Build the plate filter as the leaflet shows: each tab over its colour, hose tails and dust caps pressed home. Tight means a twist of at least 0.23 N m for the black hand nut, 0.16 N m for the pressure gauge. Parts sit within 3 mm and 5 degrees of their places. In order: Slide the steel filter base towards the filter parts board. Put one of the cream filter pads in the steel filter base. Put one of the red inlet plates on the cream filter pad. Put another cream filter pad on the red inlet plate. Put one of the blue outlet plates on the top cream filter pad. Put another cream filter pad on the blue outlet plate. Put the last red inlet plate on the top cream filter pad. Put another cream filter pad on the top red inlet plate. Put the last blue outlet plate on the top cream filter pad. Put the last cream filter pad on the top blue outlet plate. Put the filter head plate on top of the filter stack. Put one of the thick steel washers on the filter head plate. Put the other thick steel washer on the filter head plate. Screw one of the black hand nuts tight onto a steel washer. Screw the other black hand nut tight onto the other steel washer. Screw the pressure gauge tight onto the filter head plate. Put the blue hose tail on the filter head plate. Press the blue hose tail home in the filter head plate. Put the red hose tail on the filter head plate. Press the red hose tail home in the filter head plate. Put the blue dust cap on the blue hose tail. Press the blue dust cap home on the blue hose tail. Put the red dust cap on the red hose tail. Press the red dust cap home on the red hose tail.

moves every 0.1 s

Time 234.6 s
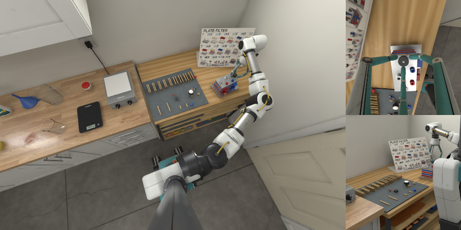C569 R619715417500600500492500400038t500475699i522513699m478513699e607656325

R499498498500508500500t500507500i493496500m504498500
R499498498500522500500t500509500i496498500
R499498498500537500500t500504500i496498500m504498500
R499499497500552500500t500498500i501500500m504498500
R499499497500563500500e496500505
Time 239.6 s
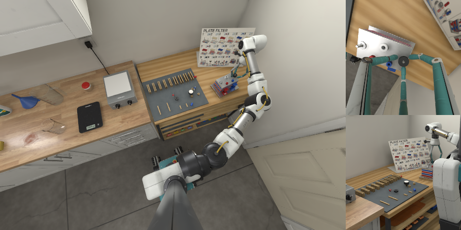C569 R619715417500600500591501541038t500475699i522513700m478513699e607657326

R499498498500422500500
R499498498500422500500
R499498498500423500500e496497504
R499498498500423500500
R499498497500423500500
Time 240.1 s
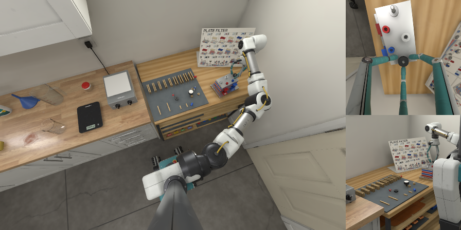C569 R619715417500600499512501599038t500475699i522513700m478513699e607657326

R499498498500423500500
R499499498500422500500
R499498498500422500500
R499498498500422500500e496498504
R499498498500423500500
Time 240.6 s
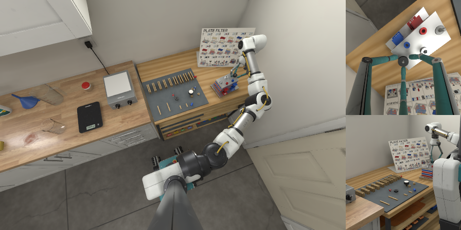C569 R619715417500600500421501561038t500475699i522513700m478513700e607657326

R499498498500423500500
R499499498500423500500
R499499497500422500500
R499499497500422500500
R499498497500422500500e498497501
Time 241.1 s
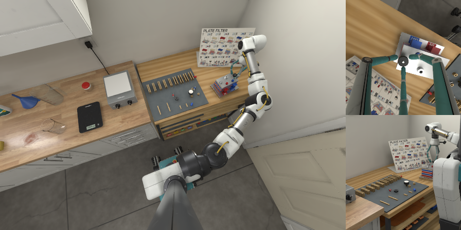C569 R619715417500600500404500473038t500475699i522513700m478513699e607657325

R499498498500423500500
R499498498500423500500
R499498498500427500500
R499498498500446500500
R499498498501468500500
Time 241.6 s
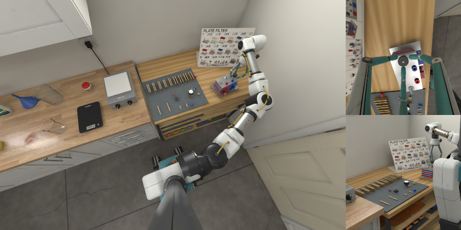C569 R619715417500600500479500402038t500475699i522513700m478513699e607656325

hold
hold
hold
hold
R499498498500502500500t500502501i497498500m502498500
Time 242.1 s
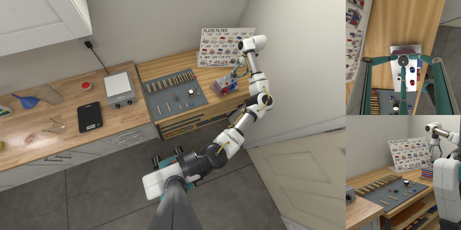C569 R619715417500600501491501400038t500475699i522513700m478513699e608656325

R499498498500508500500t500507501i495497500m504497500
R499498498500522500500t500505500
R499499498500537500500t500506500i495497500m504498500
R499499498500552500500t500501500i499500500m504498500
R498499498500563500500t500505498i493497497m505497498e495500505
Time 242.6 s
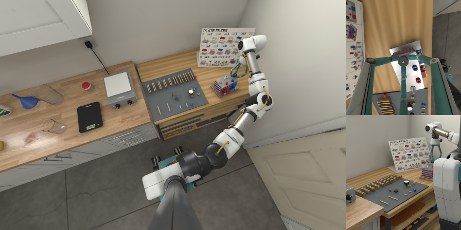C569 R619715417500600500460500408028t500480700i518510700m483511700e607656325

R499499498500569500500t500509496i488494495m509493496
R499498498500572500500t500511496i487493495m510491495
R499498498500572500500i488494496m509491496
R499498498500573500500
R499498497500573500500
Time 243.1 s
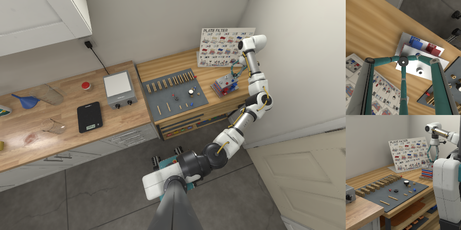C569 R619715417500600500403500477026t500481699i516510699m484511699e607656325

R499498497500573500500e495500505
R499498497500573500500
R499497498500573500500
R499498498500573500500
R499498498500572500500i490492496m510490496
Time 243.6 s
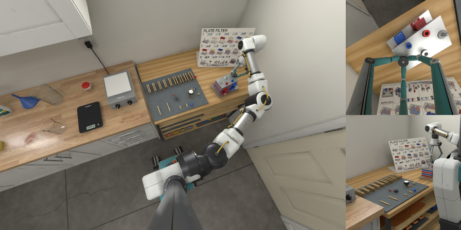C569 R619716417500600499427500568026t500481699i516510699m483510699e607657326

R499498498500572500500
R499498497500572500500e496500504
R499498497500573500500
R499497497500573500500
R499498497500573500500
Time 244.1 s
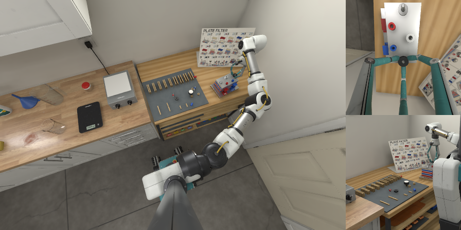C569 R619716417500600499514501599026t500481699i516510699m484510699e606657326

R498498497500573500500t500512497i487491495m512488495
R498498497500573499500t500513496i485490494m513487494
R498498497500573499500t500514496i484489494m514486494e496501504
R498497498500573500500
R498497498500573500500
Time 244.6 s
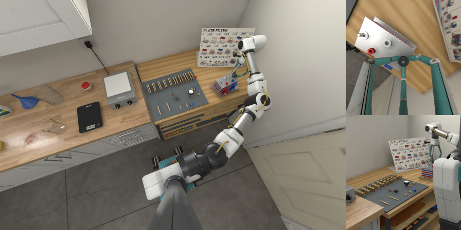C569 R619716417500600500590500544025t500481699i516510699m484510699e606658325

R498497498501573500500
R498498497500573500500t500512497i487491496m511488496
R498498497500572500500t500510498i490493497m509490497e496502503
R498498497500572500500t500510497m509490496
R498498498500573500500t500512496i488491495m510488495
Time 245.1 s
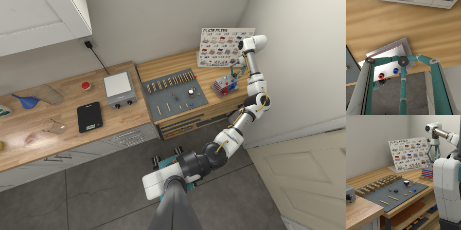C569 R619716417500600500587500451026t500481699i517510699m484510699e606658325

R498498498500569500500t500513496i486490495m512487495
R498498498500552500500t500514496i484489494m514486494
hold
Rt500513497i486490495m512487495
Rt500511497i488492496m510488496
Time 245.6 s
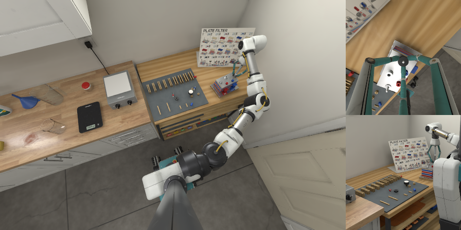C569 R619716417500600500541500409025t500481699i516510699m484510699e606659326

Ri489492496m509489496
Rt500513496i488491495m511488495
R498498498500499500500t500510497i490493496m509490496
R498498498500494500500t500503499i497497499m503497499
R499498498500485500500t500499500i501500500m499500500
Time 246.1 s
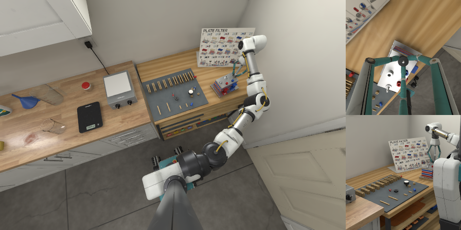C569 R619716417500600500542500409026t500481699i517510699m483510699e606659326

R499498498501472500500t500499500i501500500m499501500e498496503
R499498498501458500500t500498500i501500500m498501500
R499498498501444500500t500497500i502500500m498501500
R499498498500434500500t500495500i504501500m496502500
R499498498500427500500
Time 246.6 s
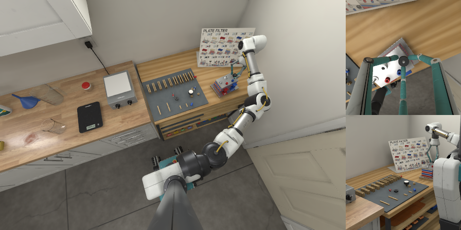C569 R619716417499600500583501445034t500476700i520512700m480511699e607658326

R499498498500424500500i502501500
R499498498500423500500
R499498497500423500500e496497504
R499499498500423500500
R499498498501423500500
